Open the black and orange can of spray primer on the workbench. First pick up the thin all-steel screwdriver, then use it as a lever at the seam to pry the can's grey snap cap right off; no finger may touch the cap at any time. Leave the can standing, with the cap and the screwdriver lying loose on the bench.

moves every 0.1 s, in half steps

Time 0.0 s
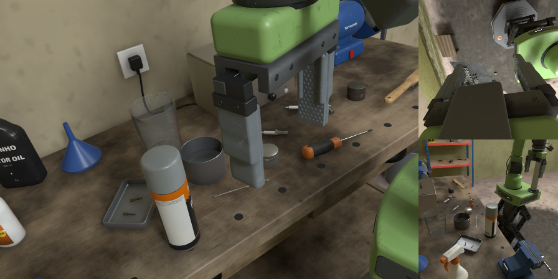C535 R510548313500600500568500573094e570484338

R502498501500500500460
R501500506500498500460
R500504514500494500460
R498512530500490500460
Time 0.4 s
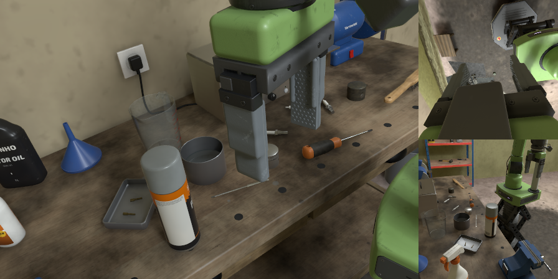C535 R509549315500600500566500575071e570484338

R496522548500482500460
R491532569500474500460
R486538583500470500471
R485544592500466500500
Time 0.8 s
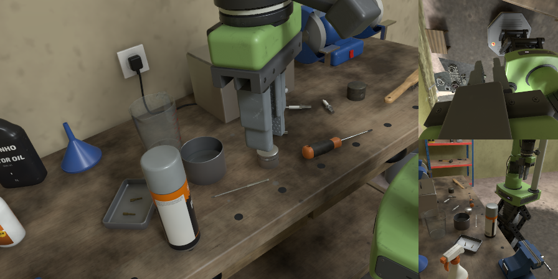C535 R506556330500600500551500586020e569484340

R484546596499464502500
R484546596499464502500
R485544595502464501500
R485544595502464501500
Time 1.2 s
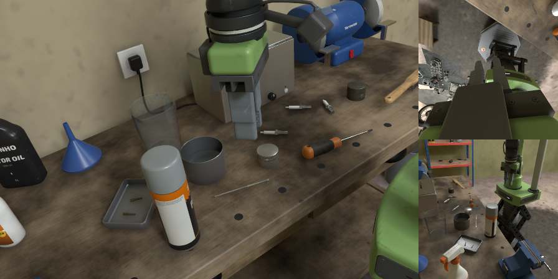C535 R503566349500600500527500596020e565485344

R484544596502464501500
R484544596500464500500
R484546596500462500500
R484546596502462501500
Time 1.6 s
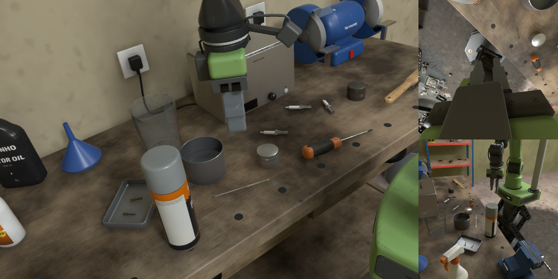C535 R499577369501600499501501600020e556489350

R485544595502464501500
R488538584502468501500
R490532571499474502500
R493524551500480503500
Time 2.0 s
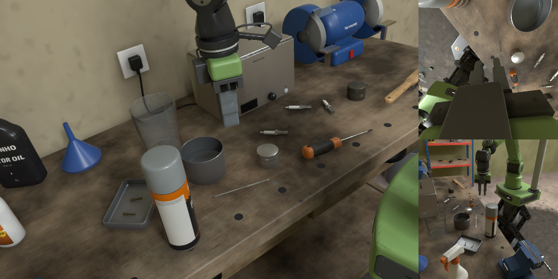C535 R496585386500600499480501598020e547495358

R497514532502486501500
R501506516
R503500507500498500500
hold
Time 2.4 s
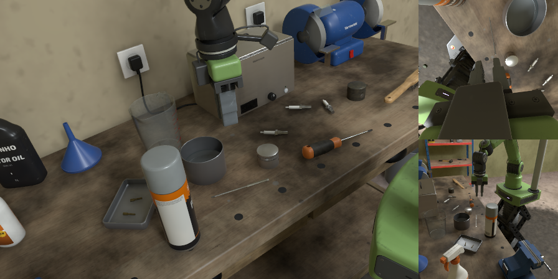C535 R495586389500600500475500597020e545497360

hold
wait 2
R504496498
R506494499
hold
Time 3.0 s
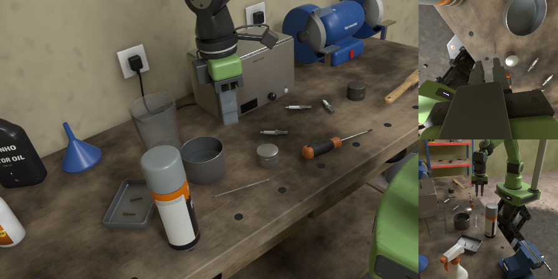C535 R496586389500600500475500597020e545496360

hold
R503498500
hold
R503500500
R506508502
R509520504
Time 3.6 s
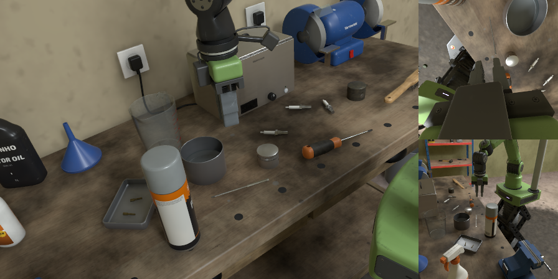C535 R496587389500600500475500597020e545497360

R514540508
R518558513
R523578516
R526590516500498500500
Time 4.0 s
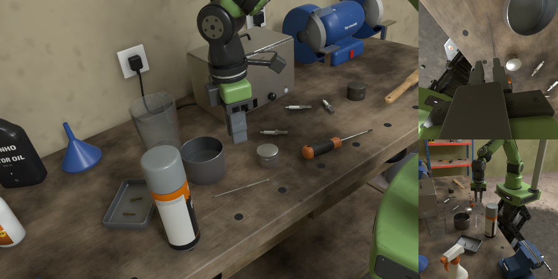C535 R499601392500600500475500597020e541500363

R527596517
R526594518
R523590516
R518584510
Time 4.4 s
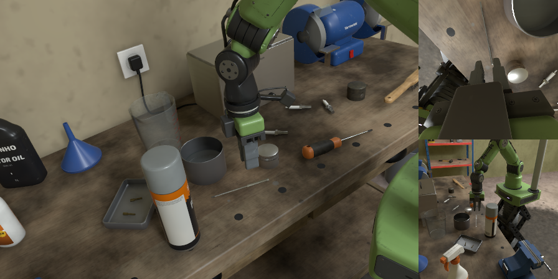C535 R504621395501600500475501597020e533509369

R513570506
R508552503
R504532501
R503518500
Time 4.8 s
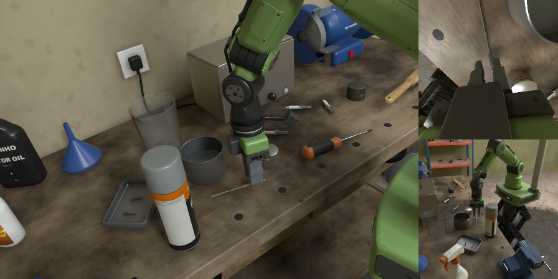C535 R505632396500600500474501597020e529517372

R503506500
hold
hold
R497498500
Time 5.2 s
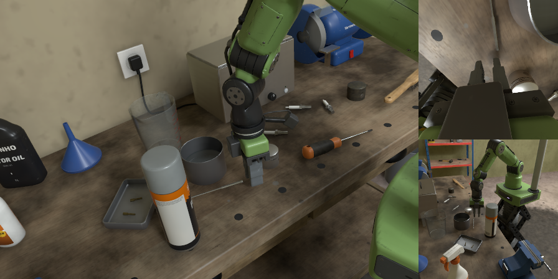C535 R505632396500600500474500597020e528517373

R490498503
R481498506
R473498508
R468498507
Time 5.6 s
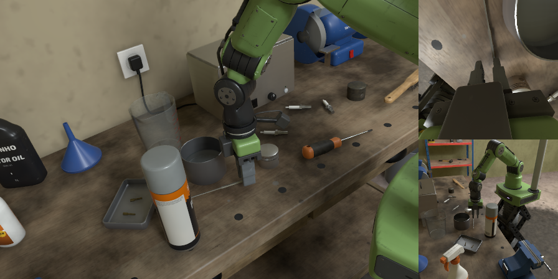C535 R500632397500600500474500597020e527519373

R468498507
R477498506
R486498502
hold
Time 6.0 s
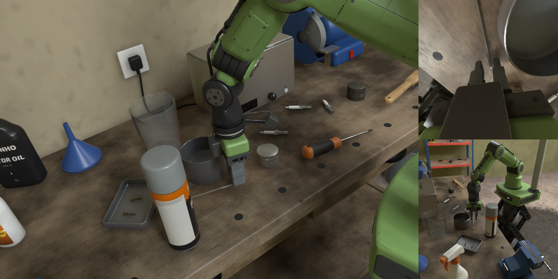C535 R495632398500600500474500597020e525522373

hold
hold
R502502501
R500506503
R500514503502498501500
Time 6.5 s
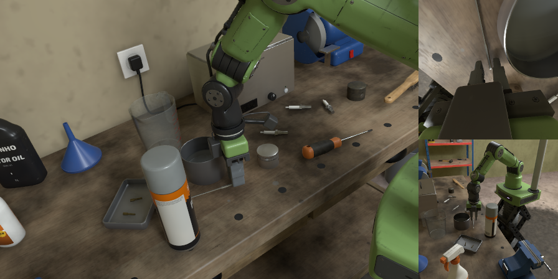C535 R495633398500600500474500597020e525523373

R500516503
R502514501
R502508501
hold
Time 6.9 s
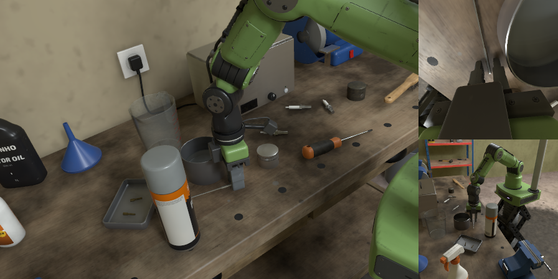C535 R494636398500600500474500596020e524525374

R503500500499500502480
hold
hold
hold
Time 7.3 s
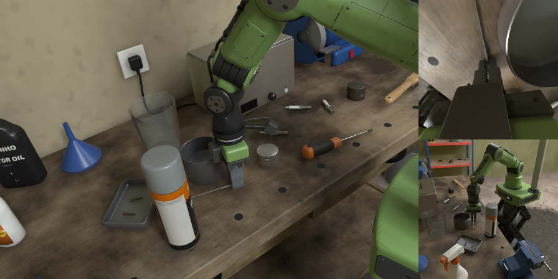C535 R494636398499600500474500596006e524525374

hold
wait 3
R502494501
R502486501
R506470499
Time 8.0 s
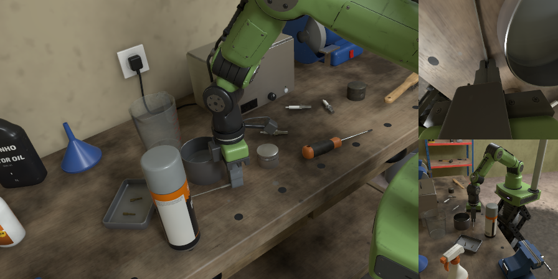C535 R494635398499600500474500596005e524524374

R508454496500498500500
R512436489501494498500
R519422484501492498500
R526416477501490498500
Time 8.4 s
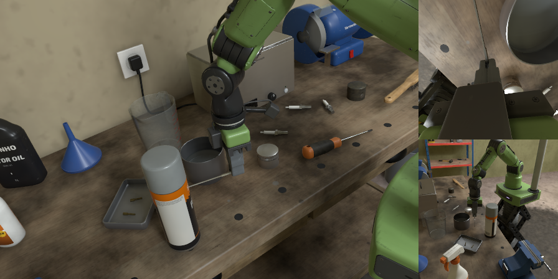C535 R496624396500600501470499595005e529515370

R531412473500488497500
R536412466500486497500
R537414465500486497500
R531422463501486496500
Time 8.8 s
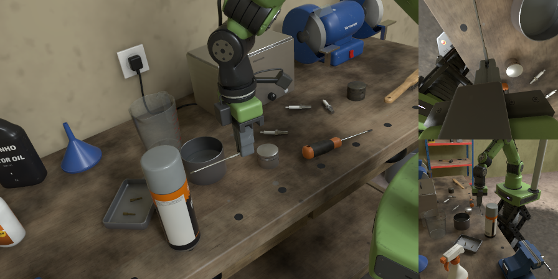C535 R503606390501600501462500592005e539501362

R521434463501486496500
R509454470500490497500
R500468478500494497500
R495482489
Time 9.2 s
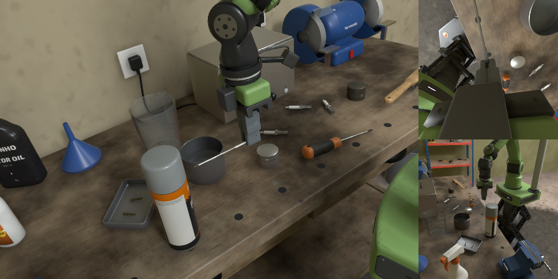C535 R505596384503600501455500589005e546495357

R496490495500498500500
R500496497
hold
hold
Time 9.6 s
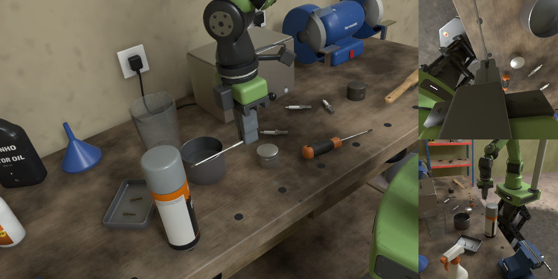C535 R504595383503600501454500589005e546495356

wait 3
R502498501
R503498502
hold
hold
R503498500
hold
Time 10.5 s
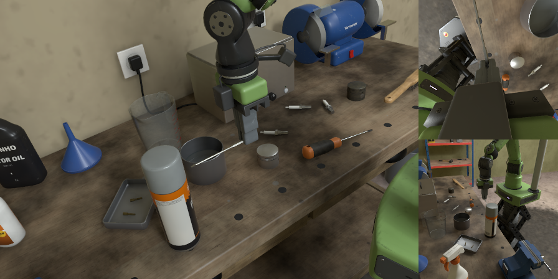C535 R504595383503600501454500589005e546495356

R498498499500500500506
R492498494
R489500492
R489500492
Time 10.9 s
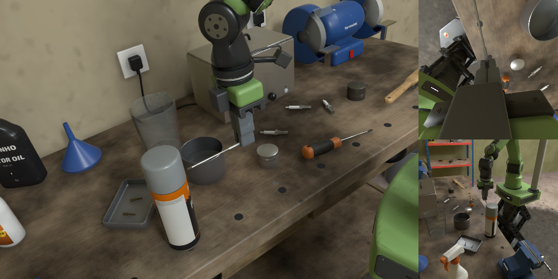C535 R502595382504600501454500589005e545496356

R493498495
R495496497500500500506
hold
hold
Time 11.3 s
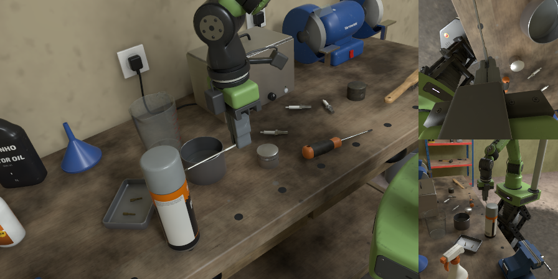C535 R500595381504600501454501589006e544496356

hold
R503500500
hold
R501502498
R501502498
